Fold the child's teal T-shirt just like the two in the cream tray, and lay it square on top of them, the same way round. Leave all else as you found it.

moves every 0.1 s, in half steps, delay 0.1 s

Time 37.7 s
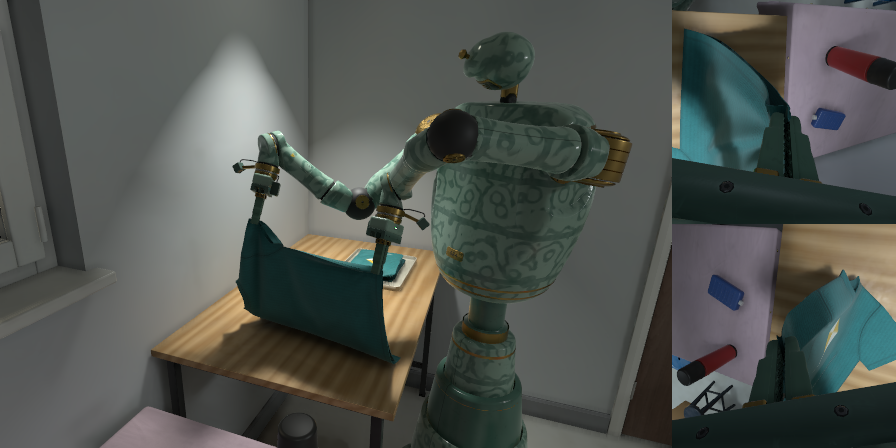C518 R449590526478591466497534594005e522580540 L529609483478591466451460422003e557522441

R511458519488516510500e503516524 L480462465487516511500
R513458518487516511500e502524548 L477460466487516511500
R516460517487516511500e501524555 L476460468487516511500
R517460515488514510500e504518545 L475460469487516511500
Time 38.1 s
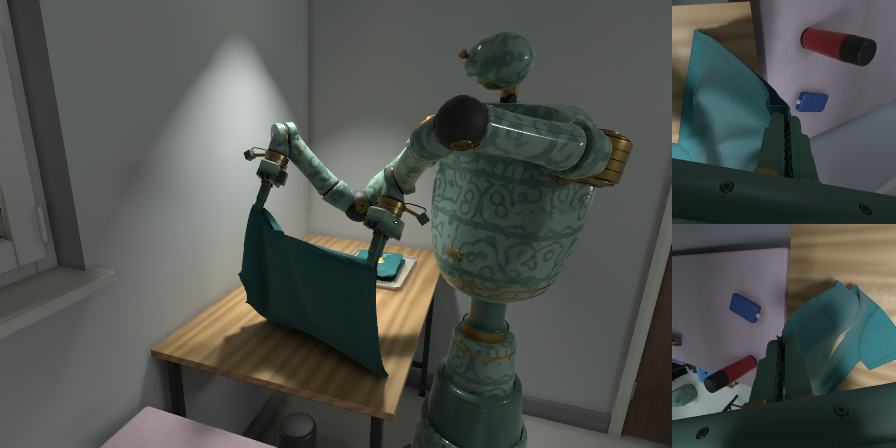C518 R451581530467586462505542591004e522584545 L525601476468586462446450432003e559516438

R520460515488514510500e505514534 L476460468487516511500
R520460513490514511500e505514530 L476460468487516511500
R520460513489516512500e506512523 L477460470487514511500
R520458515487516511500e505510521 L475458474487514511500
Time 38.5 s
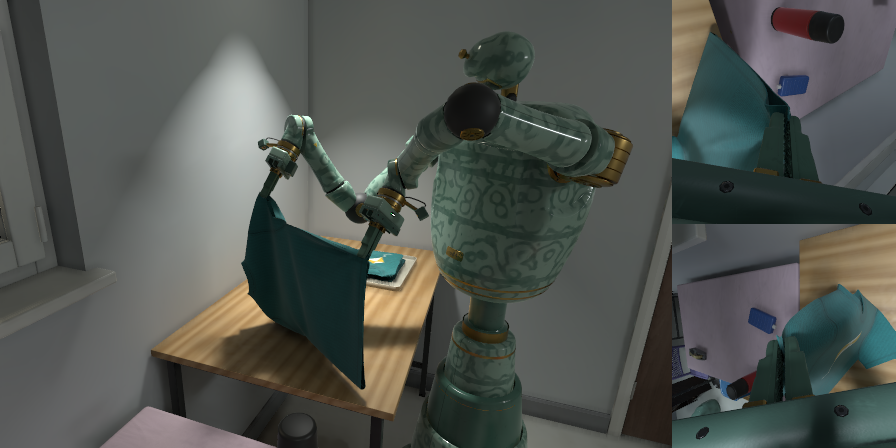C518 R454574532458581459510549587004e523587553 L520594470458581459444441442003e562511433

R520458513488516510500e504506518 L478458477487516511500
R520460513488514510500e503506515 L480456478487516511500
R521458511489514512500e502504514 L481456479489516512500
R521456511491514513500e499504515 L483456480491516513500
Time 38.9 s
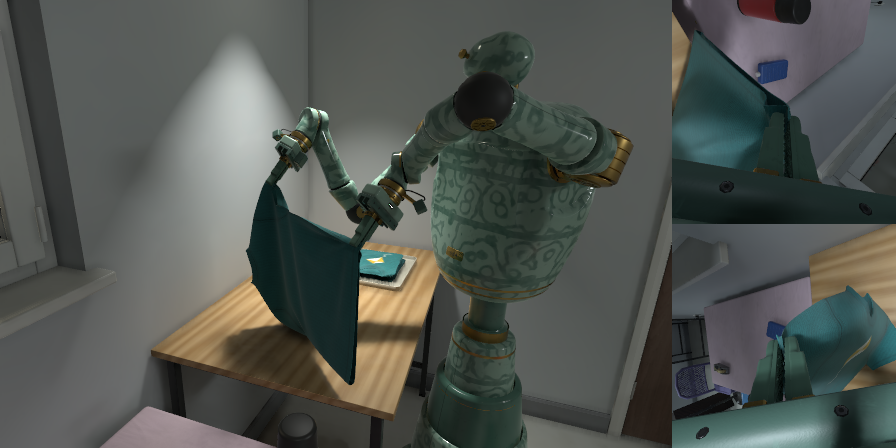C518 R459565536445573458516558580004e524589557 L515584464446572457443431455003e565507429

R521456511494514512500e498500517 L482456482491514513500
R521454511494514512500e497498519 L481456484493514514500
R521456511493514514500e496498521 L483456485493514514500e520494470
R524454510493514514500e493496526 L485454486493516514500
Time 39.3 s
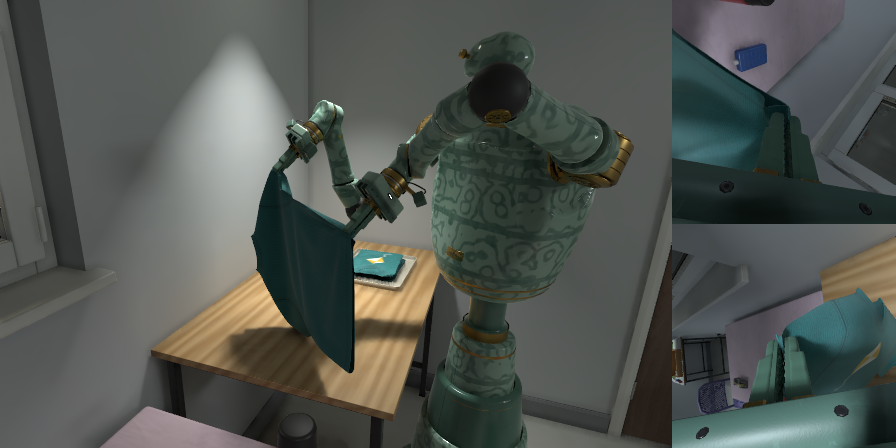C518 R463556538434564461518564575004e524589561 L511575460435564460446423465003e569503424

R525454508493514514500e491492531 L486454488491514513500
R526452507491514513500e486486536 L485452490493514514500
R528454507492514512500e483484541 L487454491493514514500
R524460506494512512500e487482538 L488458492494512512500
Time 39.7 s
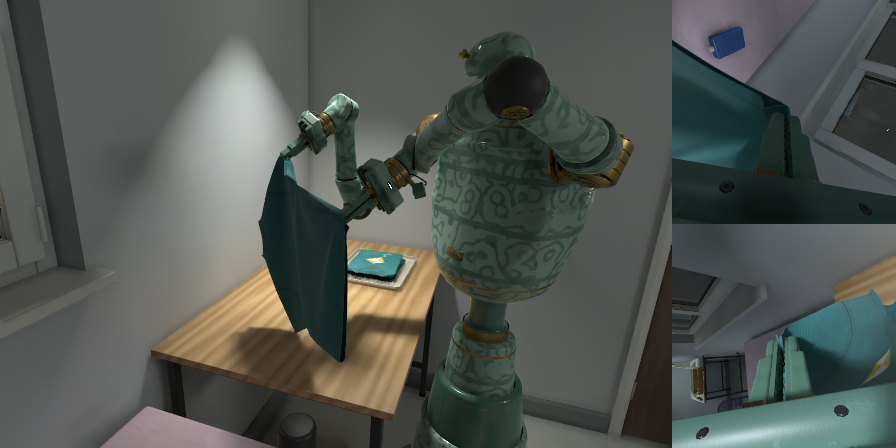C518 R468548539425556464519569570004e522587567 L508567458426556463450417474003e573502418

R521466504495510511500e489482535 L492466494495510511500
R514474503496508507500e490484529 L495474497495508509500
R510482503497504505500e492486520 L496482498497506505500
R506490501e495494509 L498490499
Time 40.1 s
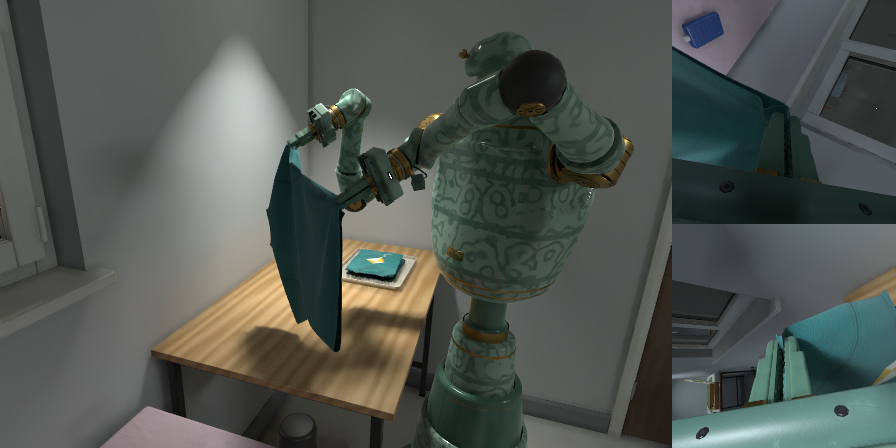C518 R473539541418548469519574564004e519583575 L506559456418548468456412482003e577500415

L500496500499502502500
L500498500
hold
hold
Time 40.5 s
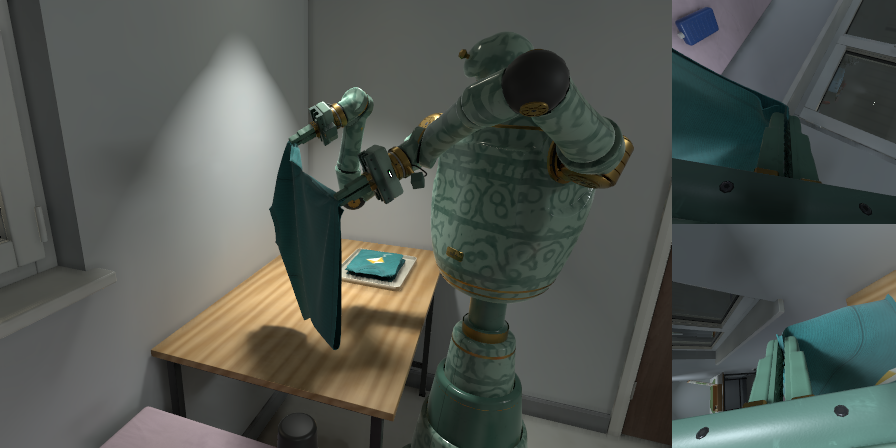C518 R473538541417547469518575564004e519583576 L505557456417547469456412484003e578500414

hold
hold
hold
hold
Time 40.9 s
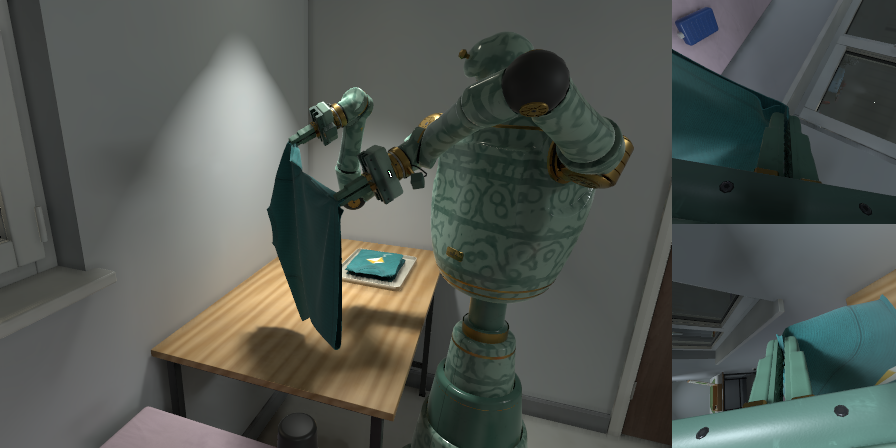C518 R473538541417547469519575564004e519583576 L505557456417547469456412484003e578500414

hold
hold
hold
B500501495
B501503486
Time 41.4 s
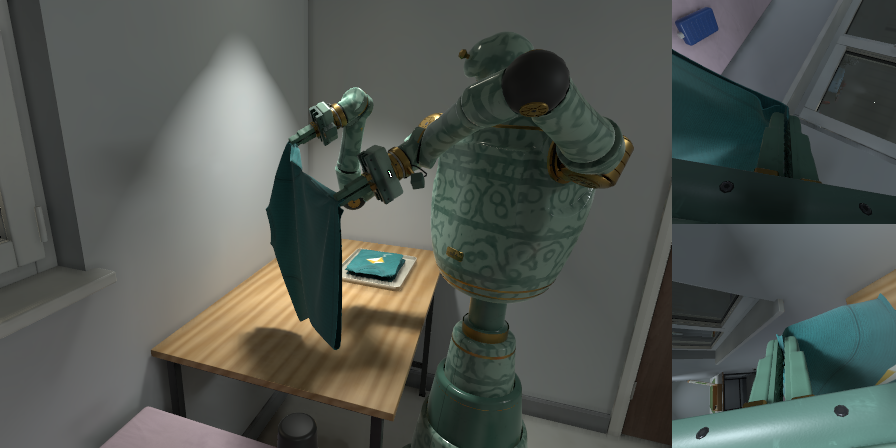C518 R473538541417547469519575564004e519583576 L505557456417547469456412484003e578500414

B501506473
B502509461
B503511450
B504513440
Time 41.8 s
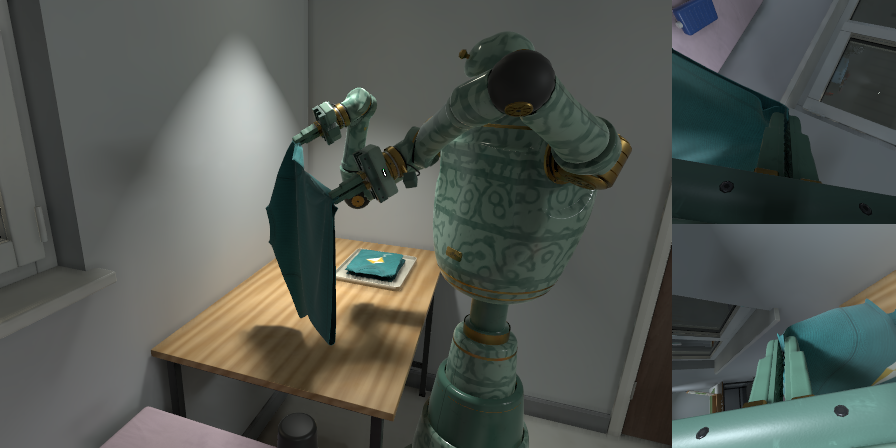C518 R476538548415547475523575562004e524583580 L502557461415547475455412487003e571500414

B504515431
B504517426
R502498501500502500500 B504518422
B505518419
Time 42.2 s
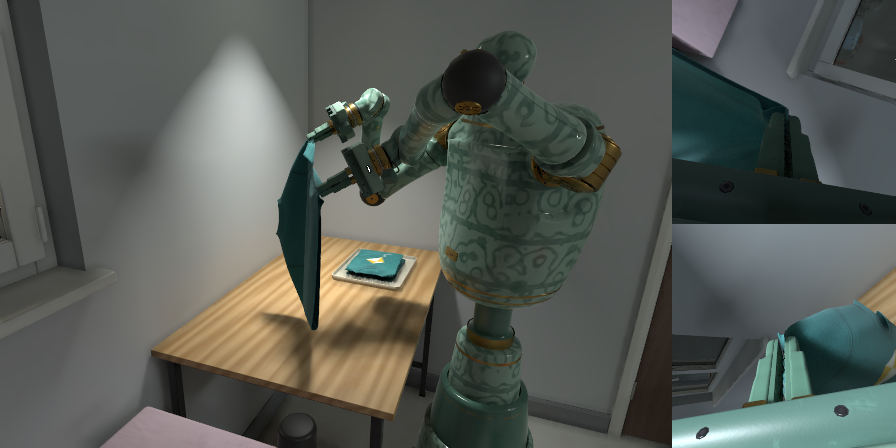C518 R485538568412547491534575557004e538583590 L494558477412547491454412495003e554500418

B505517420
B505517421
L500498500498500499500 B504516425
B504515433
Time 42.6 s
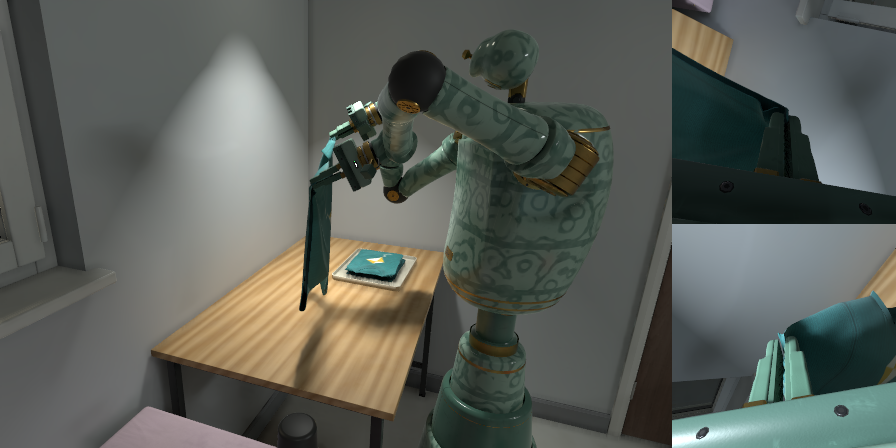C518 R502538588413547513547575547004e559582598 L490557498412546512454411506003e534500427

L503498499 B504514441
B503512450
B502508461
B501505473
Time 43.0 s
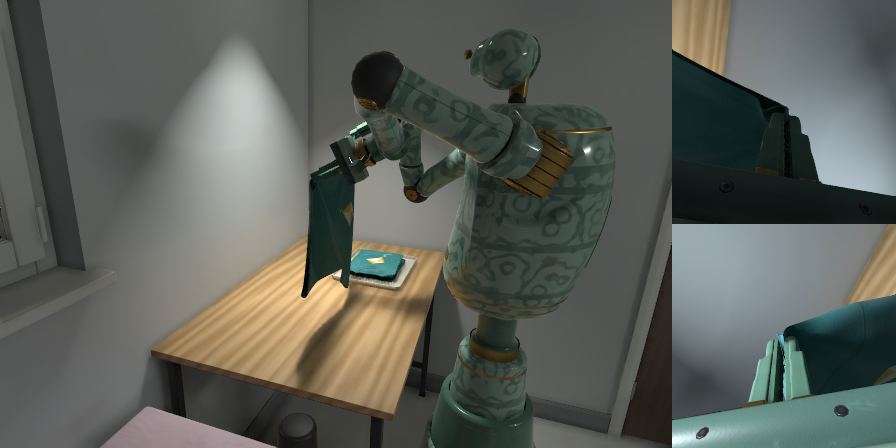C518 R518538601416547528555575538004e576582600 L490557514416547527456412515003e520500437

B501503484
hold
hold
hold
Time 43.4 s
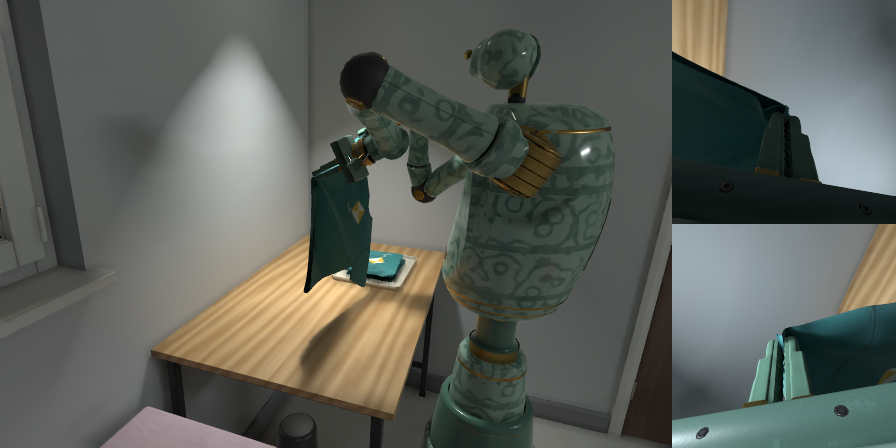C518 R524538605418547533557575535004e581582601 L491557520418547532456412517003e517500440

hold
hold
hold
hold
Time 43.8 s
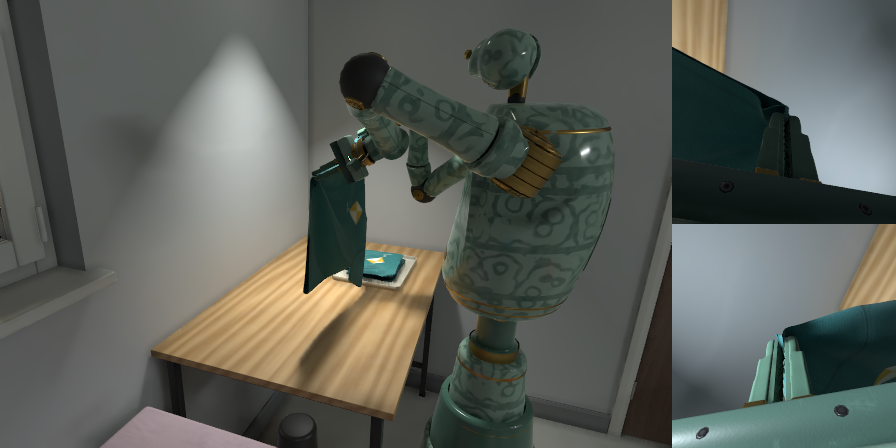C518 R523538605418547533557575535004e581582601 L490557520418547532456412517003e517500440

hold
hold
hold
hold
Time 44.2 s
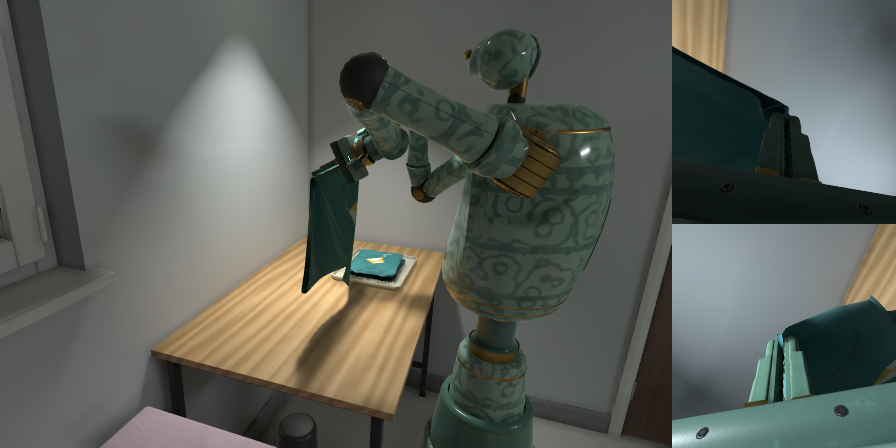C518 R523538605418547533557575535004e581582601 L490557520418547532456412517003e517500440

hold
hold
hold
hold
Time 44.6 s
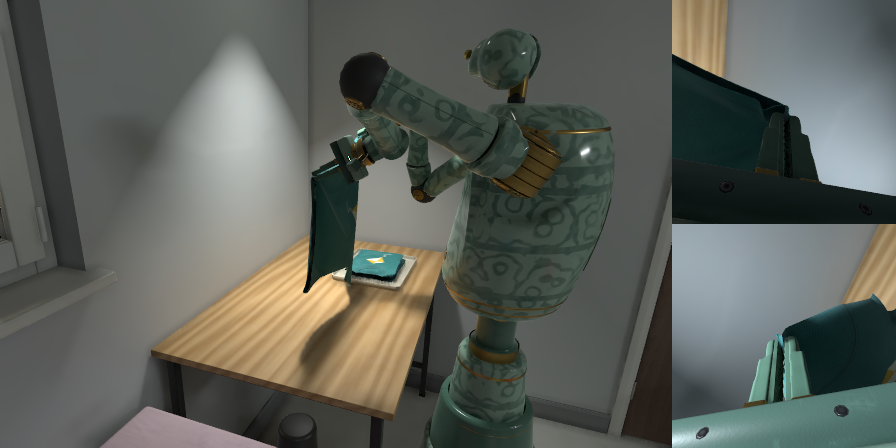C518 R523538605418547533557575535004e581582601 L490557520418547532456412517003e517500440

hold
hold
hold
hold
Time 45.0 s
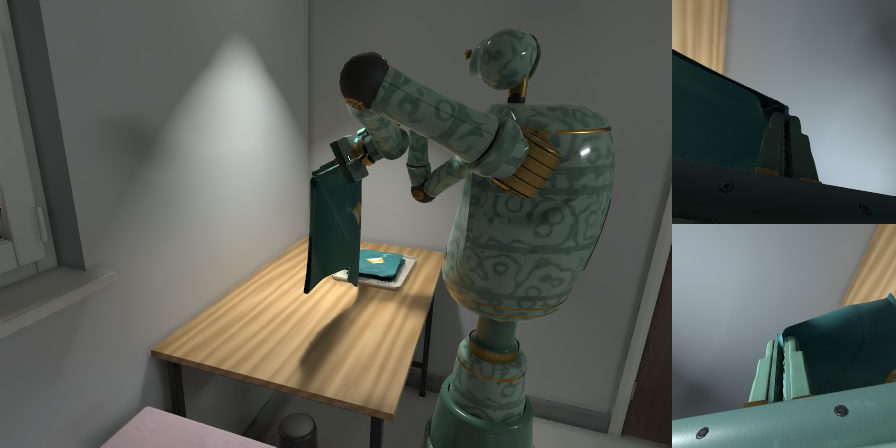C518 R523538605418547533557575535004e581582601 L490557520418547532456412517003e517500440

hold
hold
hold
hold
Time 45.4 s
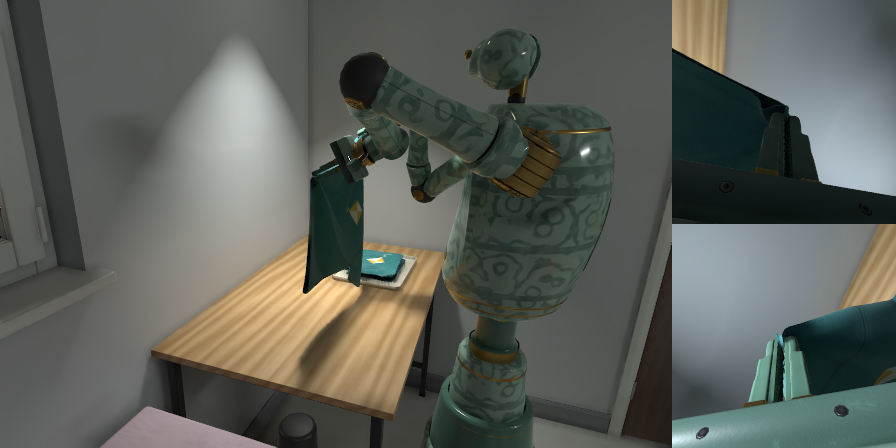C518 R523538605418547533557575535004e581582601 L490557520418547532456412517003e517500440

hold
hold
hold
hold
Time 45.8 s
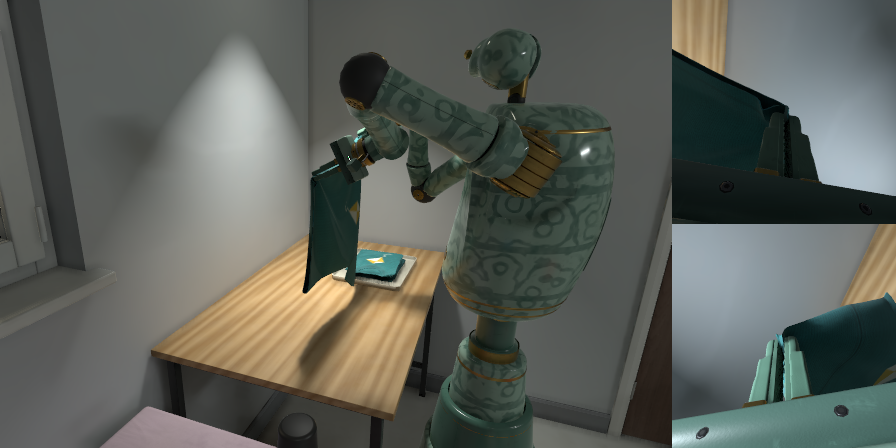C518 R523538605418547533557575535004e581582601 L490557520418547532456412517003e517500440

hold
hold
hold
hold
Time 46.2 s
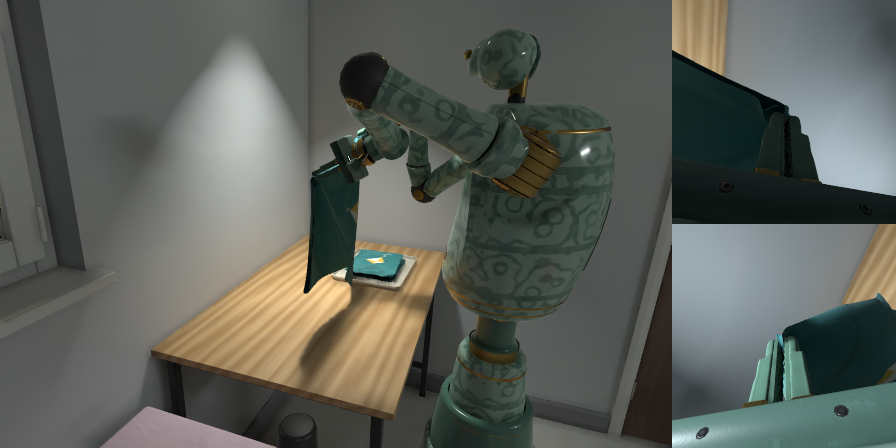C518 R523538605418547533557575535004e581582601 L490557520418547532456412517003e517500440

hold
hold
hold
hold
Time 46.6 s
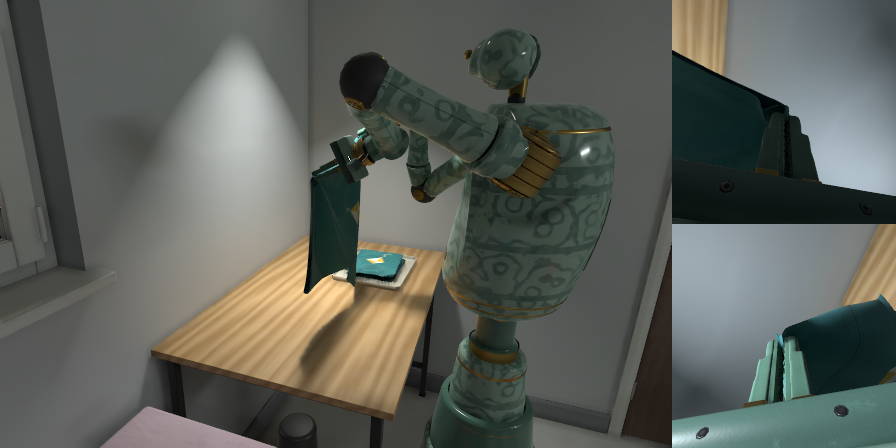C518 R523538605418547533557575535004e581582601 L490557520418547532456412517003e517500440

hold
hold
hold
hold
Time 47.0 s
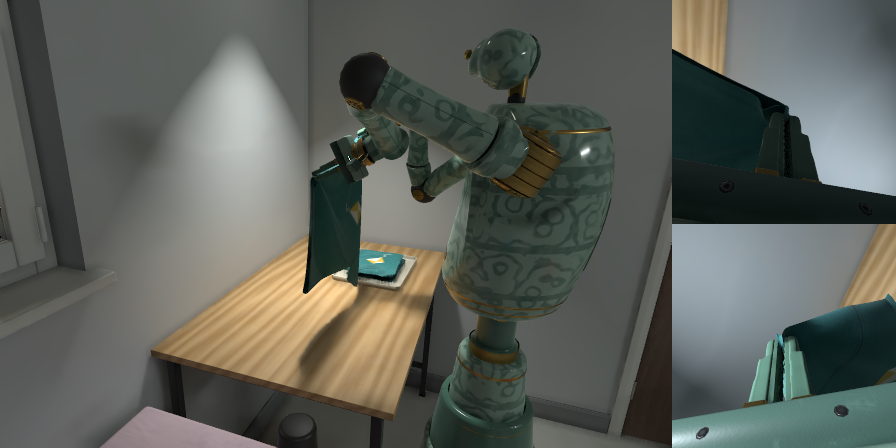C518 R523538605418547533557575535004e581582601 L490557520418547532456412517003e517500440

hold
hold
hold
hold
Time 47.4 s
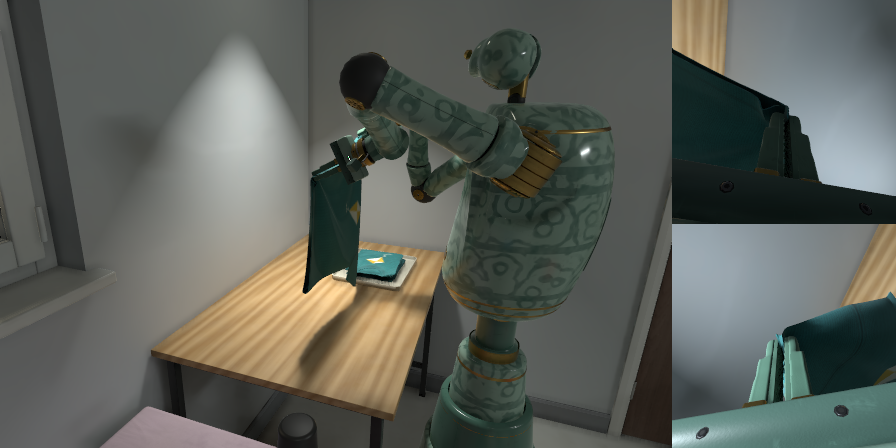C518 R523538605418547533557575535004e581582601 L490557520418547532456412517003e517500440

hold
hold
hold
hold
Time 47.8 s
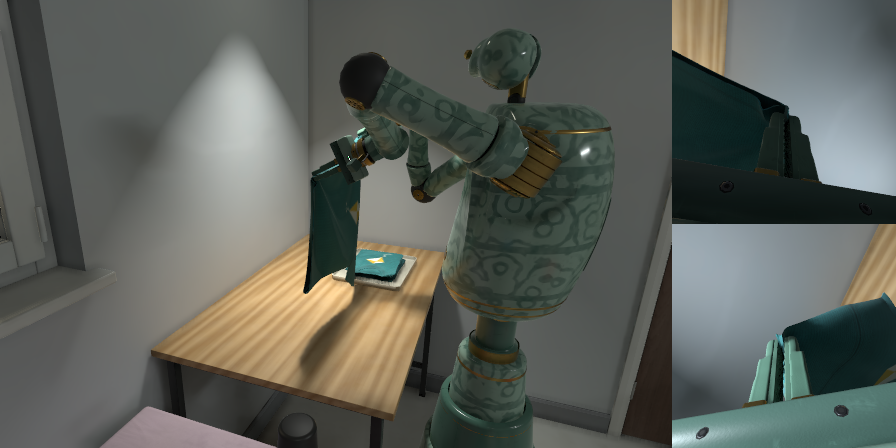C518 R523538605418547533557575535004e581582601 L490557520418547532456412517003e517500440

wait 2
R496500498 L496500498
R490500497 L490500497
R482498495e490500493 L482498495
R476498494e488500492 L479498494
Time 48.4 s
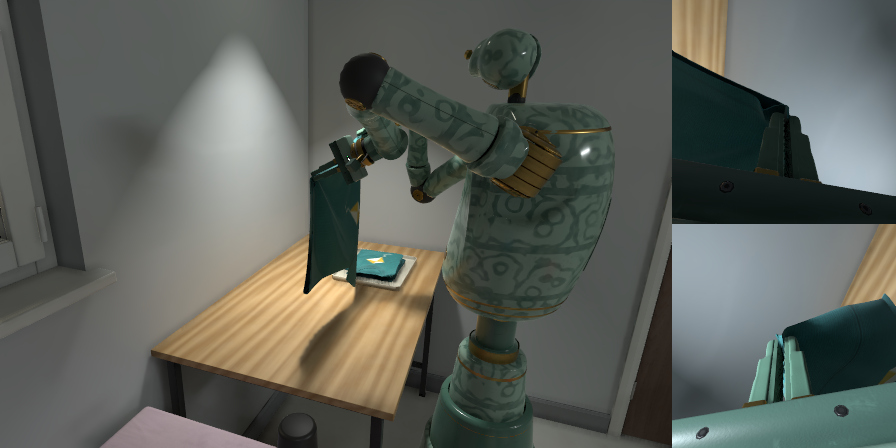C518 R522538604418547533557575535004e580583600 L489557519418547532456412517003e517500440

R472500493e480504478 L472500493
R468500492501500503500e473506466 L468500492501500503500
R464498491 L464500491
R463498490 L464500491
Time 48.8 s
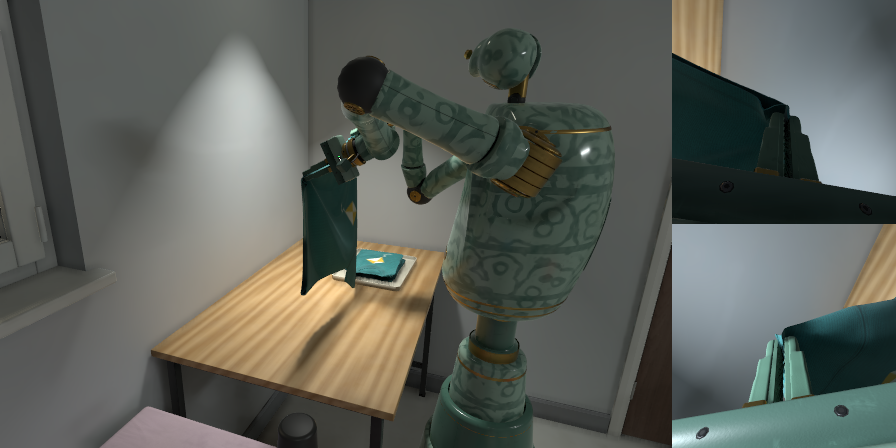C518 R516538603418547533556575535004e576583596 L484557518417546532457411517003e516502436

R463498492 L464498491
R463500492 L466498492
R466500492501498503500 L464498491
R466498492e472504450 L464498491501500503500
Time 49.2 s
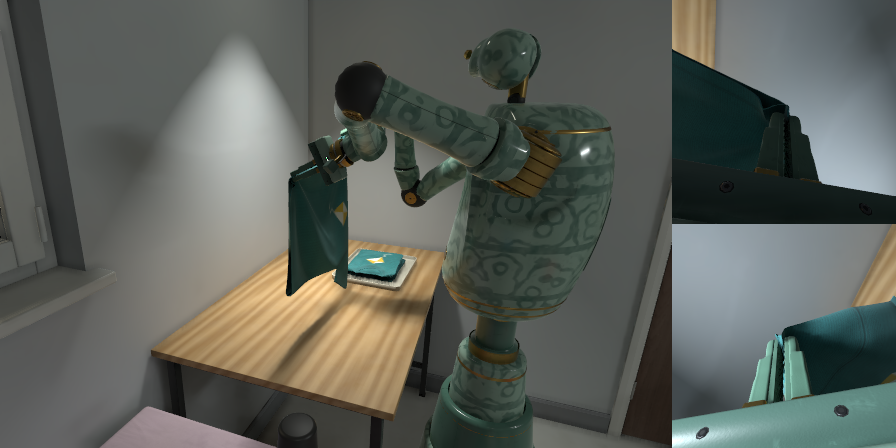C518 R509538602418546533556575535004e570583588 L477557517417546532457411517003e515504433

R466498492 L466498492
R464500491 L466498492
R463500492 L463500492
R463498492501500503500 L465500493
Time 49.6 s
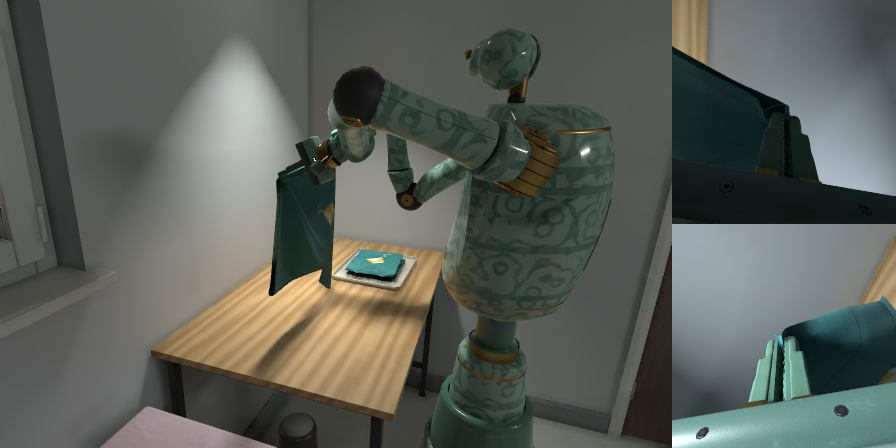C518 R501538600417545532555575536004e565584579 L468557515417545532458411516003e514506430

R464498491 L466500492
R464500491 L464498491501500503500
R466498492 L464498491
R465498493499500502500 L466498492e499504497
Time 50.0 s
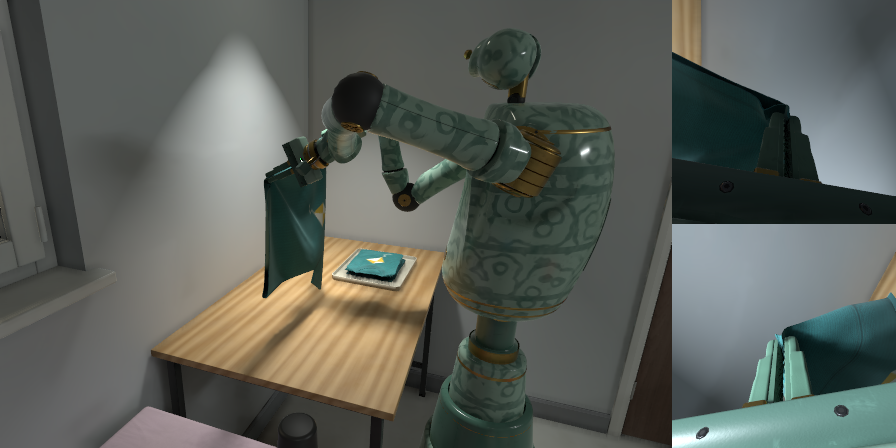C518 R494538598416545532554576536004e561583572 L462558513417545532458411516003e514509428

R465498493 L466498492e501498498
R465500493501500503500 L466498492
R464500491 L466498492501500503500
R464498491 L464498491
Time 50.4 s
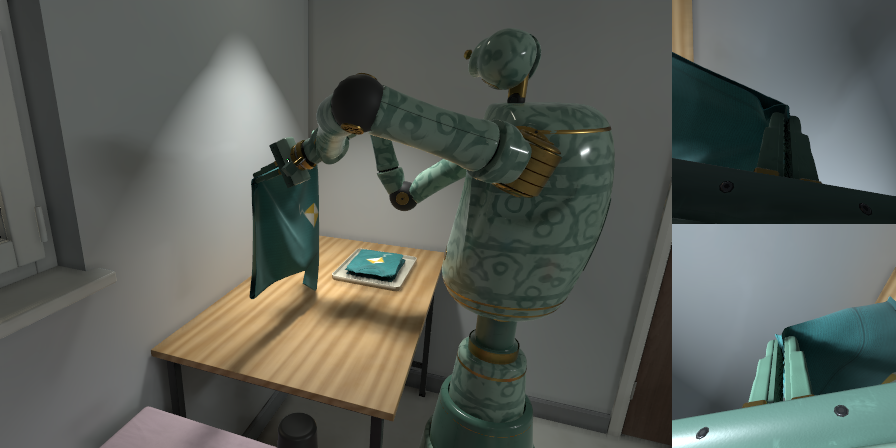C518 R485538597416544532554576536004e558581568 L453558511416544532459410516003e513509427

R464498491 L464498491
R465500493 L464498491
R465500493501498503500 L466498492
R466498492 L466498492501500503500
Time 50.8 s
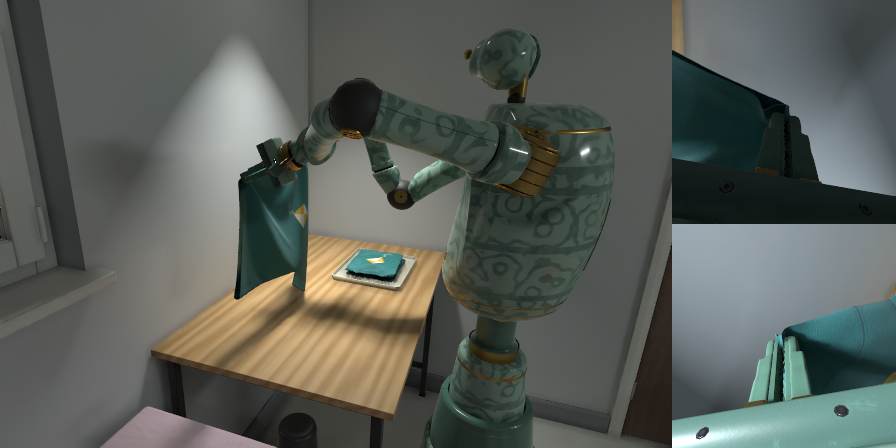C518 R478538595416544532553576537004e555578564 L446558510416543532460410515003e513511427

R471498492 L470500493
R474498493 L474500493
R482498495 L482498495
R488498496 L488496496
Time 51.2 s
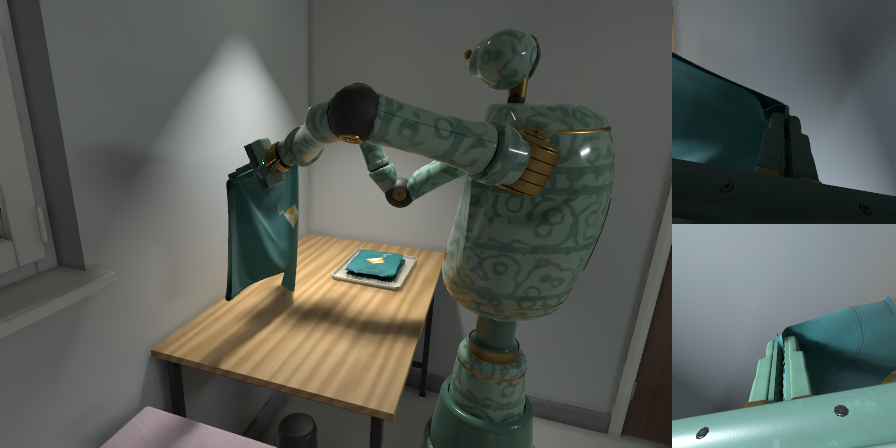C518 R470538593415543531552577537004e553576561 L439558508415542532460409515003e512513427

hold
hold
R502500501
hold
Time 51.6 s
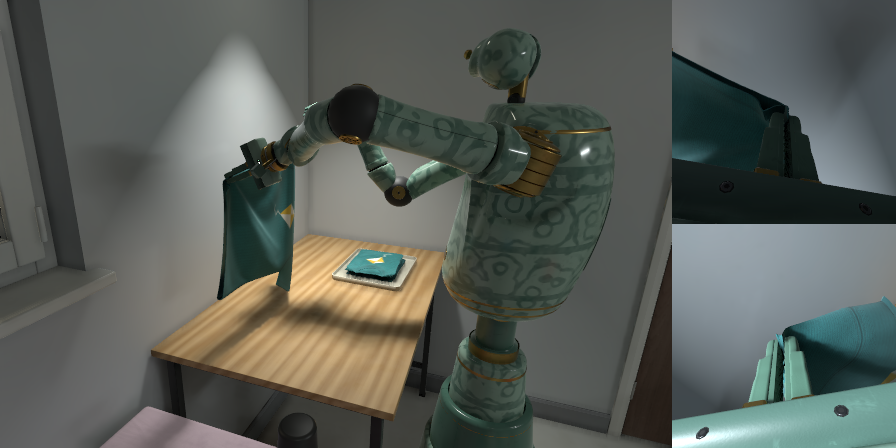C518 R469538593415542531552577537004e553575560 L437558508415542532460409515003e512513427

hold
hold
hold
R503498499
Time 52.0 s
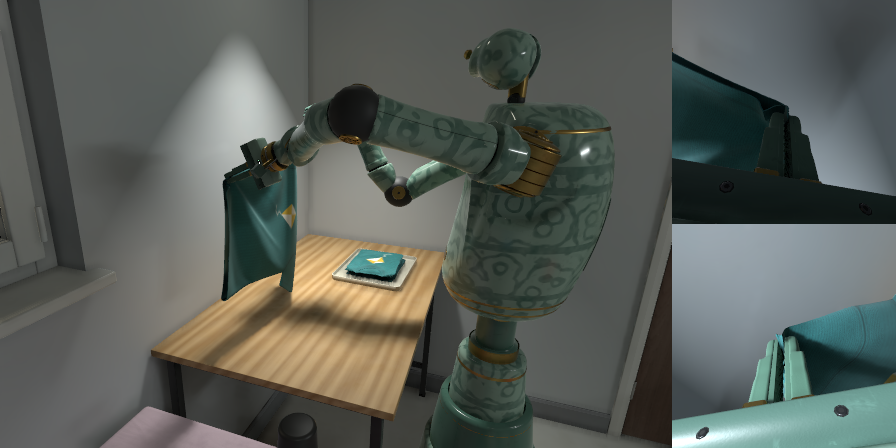C518 R469538593415542531552577537004e553575560 L437558508415542532460409515003e512513427

hold
hold
hold
hold
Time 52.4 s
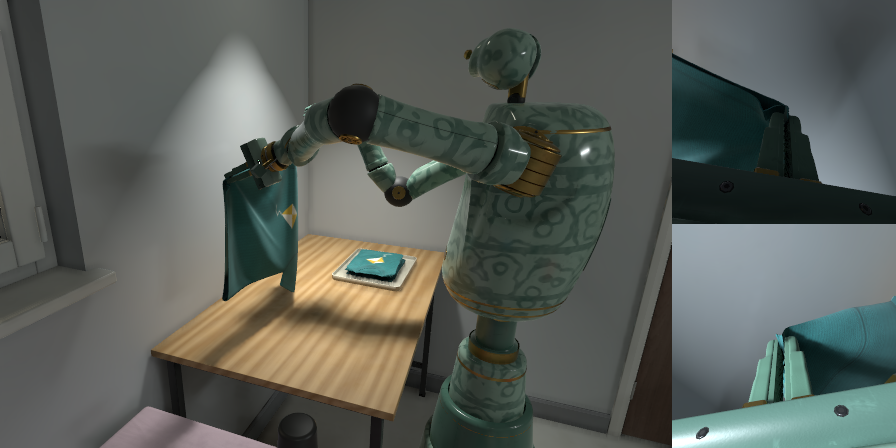C518 R469538593415542531552577537004e553575560 L437558508415542532460409515003e512513427

hold
hold
hold
hold
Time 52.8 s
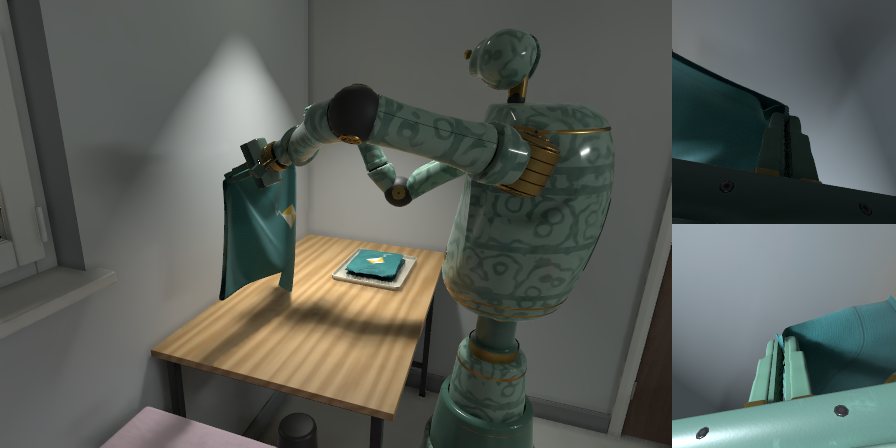C518 R469538593415542531552577537004e553575560 L437558508415542532460409515003e512513427

hold
hold
hold
hold
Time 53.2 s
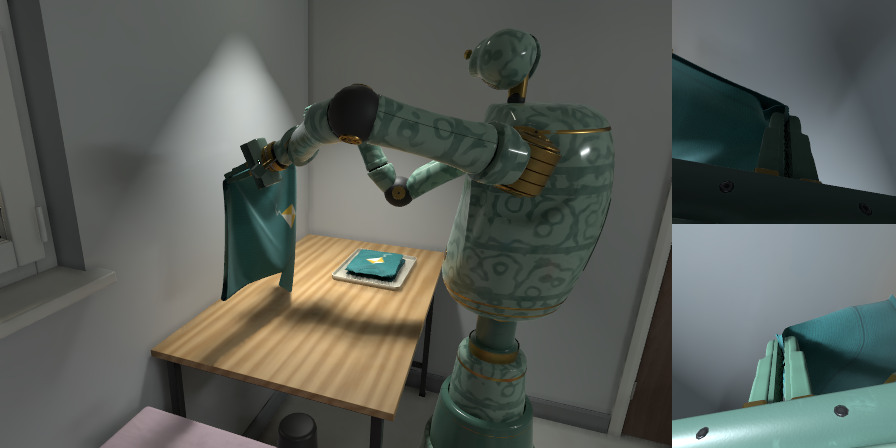C518 R469538593415542531552577537004e553575560 L437558508415542532460409515003e512513427

hold
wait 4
R503502499 L503504499
R505508498 L505510498498498499500
R508516497499500497500 L508518497499498497500
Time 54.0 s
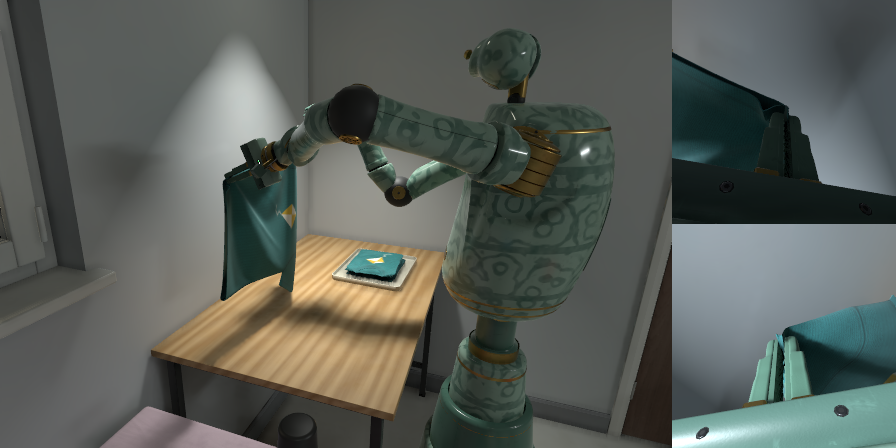C518 R469538593415542531552577537004e553576560 L437558508415542532460409515003e512513427

R511520497497500496500e509514505 L511522497499500497500
R513526496497500496500 L513528496498502495500
R517530493498500495500 L517532493496500494500e499504497
R522528491498500495500 L522530491496500494500e501500494
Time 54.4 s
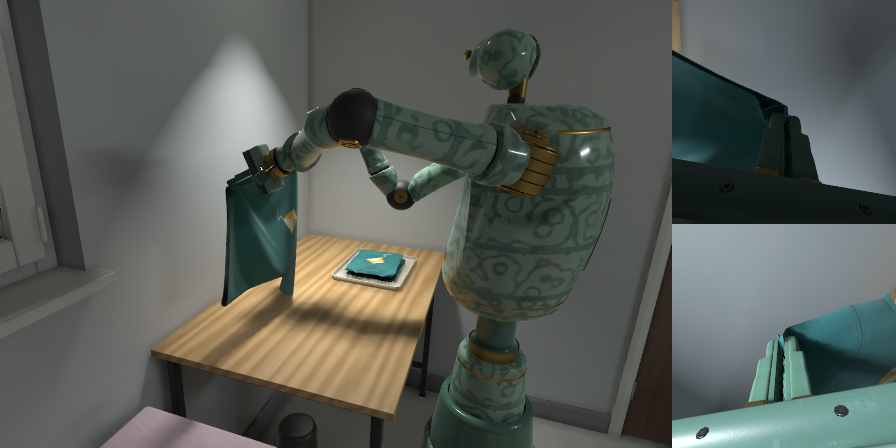C518 R470542592416544531553576536004e555579560 L439562507416544531459410515003e512515427

R525526490496500494500 L527528491498500495500e501500494
R530524490497500492500 L530526490498500495500e500504491
R531522489497500492500 L531524489496500494500
R531522487498500495500 L531526487496500494500
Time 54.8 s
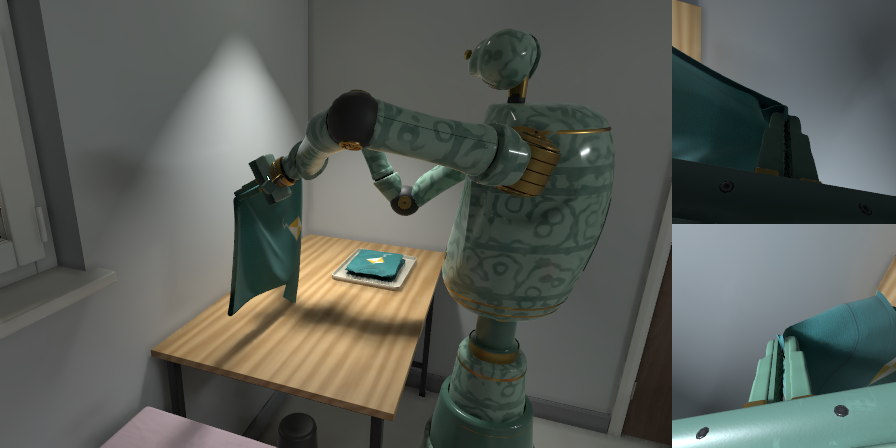C518 R476549590418549530557574535004e558583560 L444569505418549531454413517003e512516425

R533522488498500495500 L533526488496500494500
R533522488496500494500 L531526489496500494500
R532524490497500492500 L531526489497500492500
R531526489497500492500 L531528489497500492500
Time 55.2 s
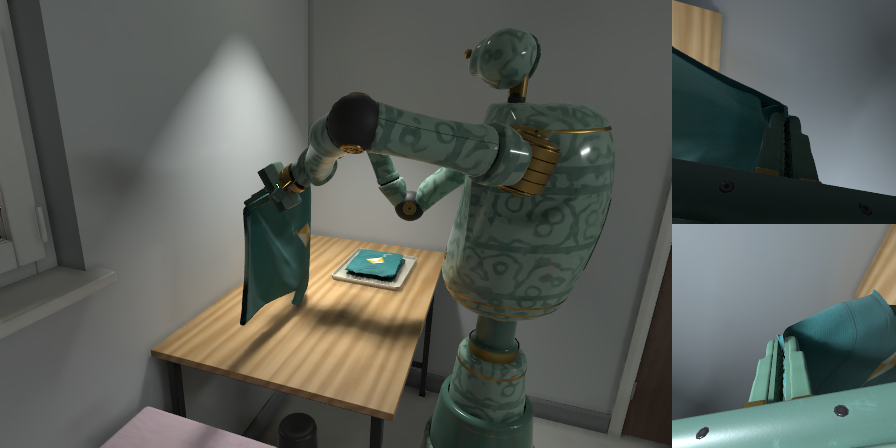C518 R482553588420553529560572534004e562587560 L450574503420553529451415519003e512517423

R528524490498500495500 L531528489496500494500
R527526487496500494500 L530528490498500495500
R528526490496500494500e519518507 L528526490498500495500
R528526490497500492500 L528528490496500494500
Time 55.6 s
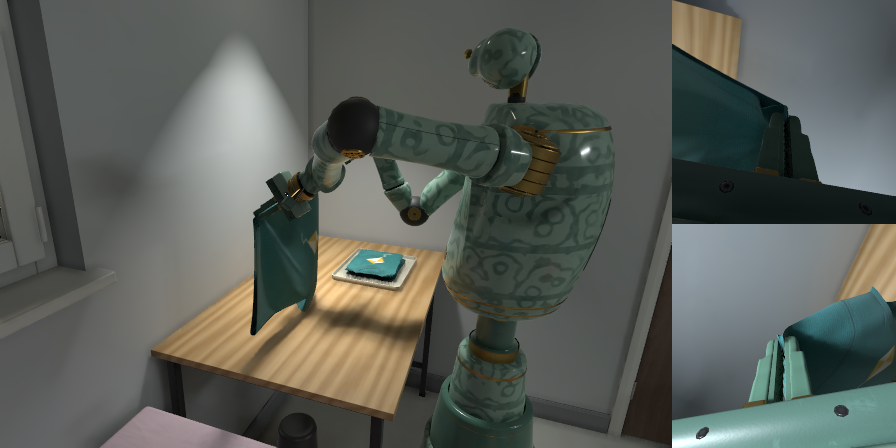C518 R488559586423557528563570533004e566591559 L456580501423557529447418520003e512518421

R528526490 L528528490496500494500
R528526490498500495500 L528528490497500492500e500502500
R528526490496500494500 L528528490497500492500
R528526490497500492500 L528528490496500494500
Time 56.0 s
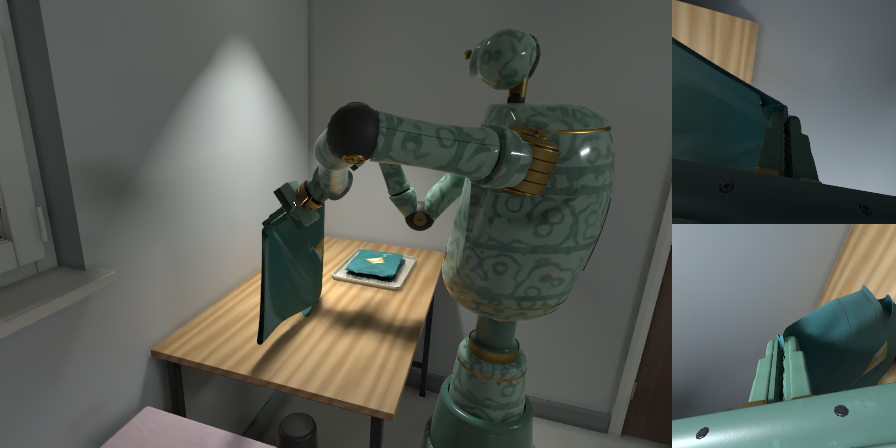C518 R494565583425560527566568532004e570595560 L462586498426561528443421521003e512520420

R528528490497500492500 L528530490498500495500
R528526490498500495500 L528528490498500495500
R528528490498500495500 L528528490496500494500
R528528490496500494500 L528528490496500494500
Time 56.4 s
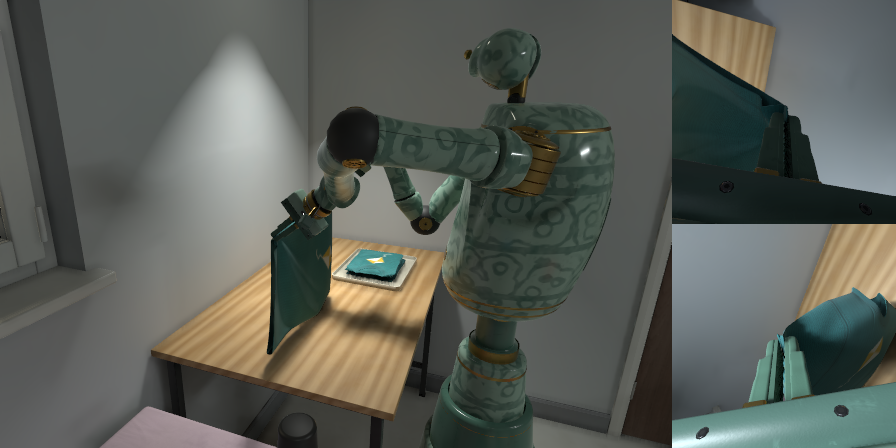C518 R499571581428564526569565531004e575598560 L468592496428564527440423522003e512522419

R527528491497500492500 L527530491497500492500
R528526490499500493500 L527530491
R528526490498502495500 L528528490498500495500
R528528490496500494500 L529528488496500494500
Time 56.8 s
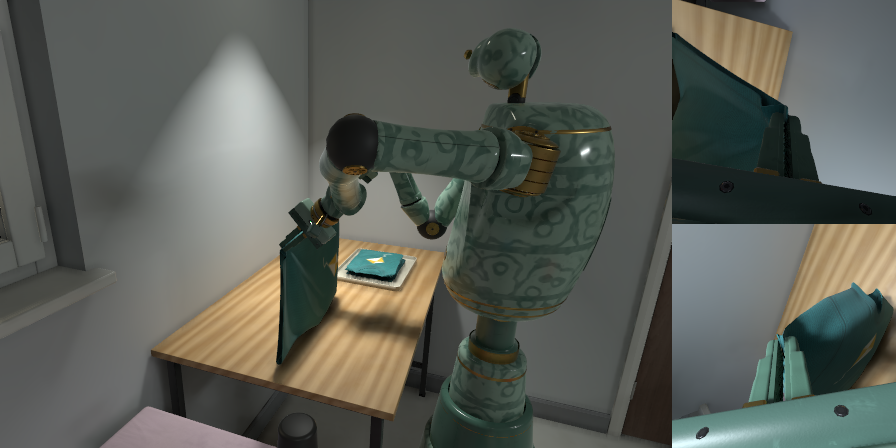C518 R505576579431568526572562530004e580601560 L473599495431568525436427524003e512525418

R528528490496500494500 L528528490497500492500
R528526490496500494500e527512505 L527530491497500492500e499508502
R528528490496500494500 L528530490
R528528490499500493500 L528528490498500495500e500522491
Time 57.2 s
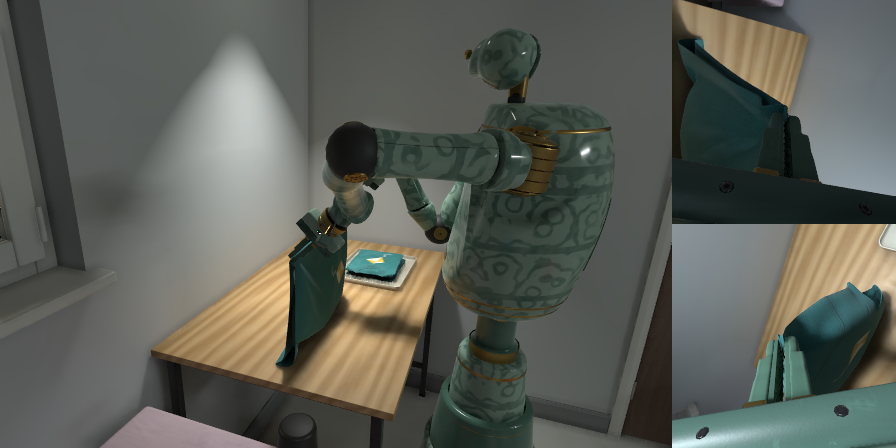C518 R511582577434571524575560528004e586604559 L479605492435572524433430525003e512527418

R528526490499500493500 L528528490496500494500e502536487
R526526489497500492500 L528528490497500492500
R528526490497500492500 L528528490497500492500
R528528490497500492500 L530530490497500492500
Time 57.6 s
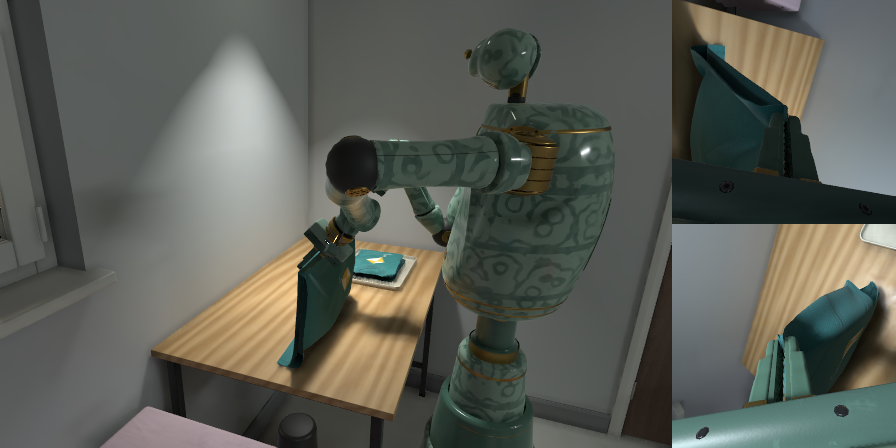C518 R516588575438575523578556528004e592607558 L485611490438575523430434526003e512533416

R528530490496500491500 L528528490496500491500
R528528490496500491500 L528528490496500491500
R528526490497500492500 L528530490497502492500
R528528490497500492500 L530530490497500492500
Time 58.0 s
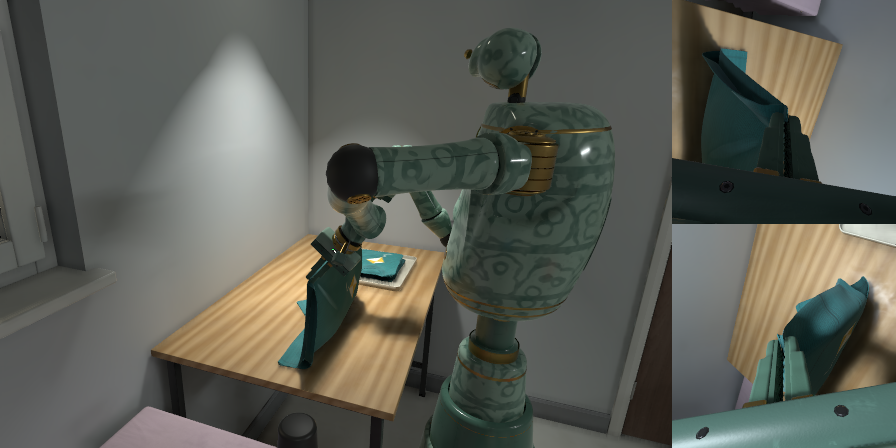C518 R522594573442579521581552527004e598609558 L490617488442579521426439527003e512536416

R528528490497500492500 L528528490497500492500
R528528490497500492500e529508501 L528528490496500491500
R528526490496500491500 L528528490496500491500e503522495
R530526490496500491500 L530528490497500492500e505530489
